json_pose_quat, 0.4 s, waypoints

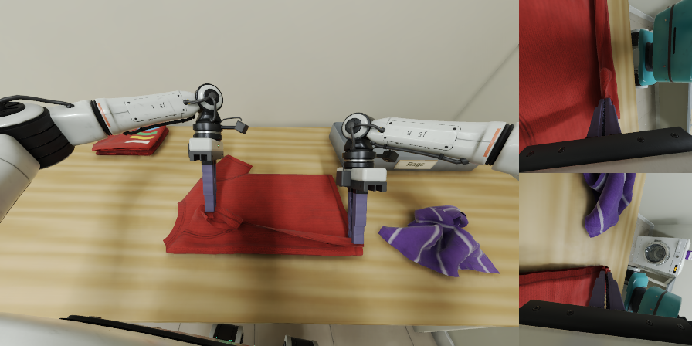R 367 -188 40, -68 -9 -73, -72 -10 69, 5. L 383 173 68, -62 -9 -78, -77 -11 62, 3. Base. Head 9 46. Camera 150 12 449, 69 10 -72, 15 -99 0
{"right": {"position": [0.367, -0.188, 0.040], "rotation": [0.278, 0.702, -0.609, -0.245], "gripper": 0.005}, "left": {"position": [0.383, 0.173, 0.068], "rotation": [0.250, 0.715, -0.616, -0.217], "gripper": 0.003}, "base": [0.000, 0.000, 0.000], "head": [0.150, 0.798]}

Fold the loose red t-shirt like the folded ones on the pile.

{"right": {"position": [0.373, -0.189, 0.032], "rotation": [0.313, 0.688, -0.596, -0.271], "gripper": 0.006}, "left": {"position": [0.403, 0.176, 0.040], "rotation": [0.281, 0.702, -0.608, -0.243], "gripper": 0.000}}
